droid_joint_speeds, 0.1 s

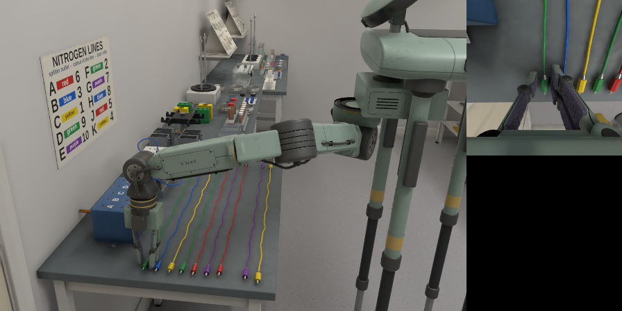R joints -65 107 112 75 70 75 86, 755 326 779, 0 6 -100, -100 1 0, 22. Torso joints 596. Base. Camera 417 1201 1443, 12 -92 -38, -99 -14 1

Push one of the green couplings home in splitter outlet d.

[0.02, -0.01, 0.01, -0.02, 0.00, 0.01, 0.00, 1.00, -0.001, 0.000, 0.000, 0.00]
